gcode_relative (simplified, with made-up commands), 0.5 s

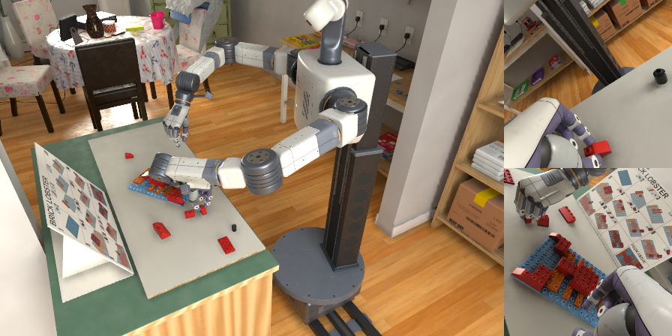R 563 -118 126, 0 0 -100, 64 77 0, 13, tips 15 27 124, 15 67 126, 6 44 74, -10 41 66, -22 39 60. L 528 161 33, 0 0 -100, 93 38 0, 2, tips 15 -34 124, 16 -59 125, 6 -44 71, -10 -40 63, -21 -39 57. Base. Camera 582 1146 888, -18 -79 -58, -97 23 -1

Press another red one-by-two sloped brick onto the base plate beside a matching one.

T1 G91 G1 X0.0 Y0.0 Z0.0 A0.0 B0.0 C0.0 S12.8
T2 G91 G1 X-0.4 Y-0.7 Z29.3 A0.0 B0.0 C0.0 S0.0
T2 M100 (middle) 0.1 -0.4 -4.8
T2 M100 (ring) 0.1 -1.0 -4.9
T2 M100 (little) -0.4 -0.9 -3.4
